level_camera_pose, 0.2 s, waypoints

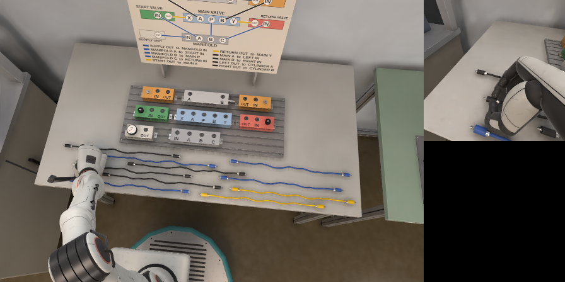R -548 1232 323, -52 86 1, 10 5 99, 0, tips 24 48 154, 27 75 156, 9 62 92, -14 58 82, -30 58 74. Base. Camera 1230, 0 95 32, 100 0 0
R363808331448586501510505599000t500500500i500500500m500500500r500500500l500500500 B500500500

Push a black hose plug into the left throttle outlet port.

R363807331448586500510505599000t503523489i505480487m500502497r499500499l500500499
